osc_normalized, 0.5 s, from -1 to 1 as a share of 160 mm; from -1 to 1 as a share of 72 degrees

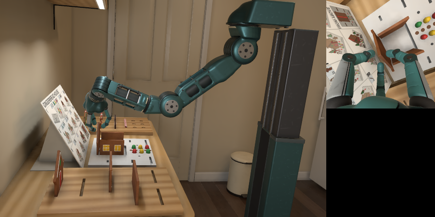R 639 -50 137, 1 -38 -92, -65 70 -30, 32, tips 0 -25 152, 21 12 153, -21 12 152. Base. Camera 350 1161 513, 1 -97 -22, -100 -3 7

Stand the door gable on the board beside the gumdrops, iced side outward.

[0.021, 0.298, 0.239, 0.016, 0.029, 0.082, 0.54, 0.000, 0.000, 0.000, 0.000, 0.000, 0.000, 0.000, 0.000, 0.000, 0.000, 0.000, 0.000]
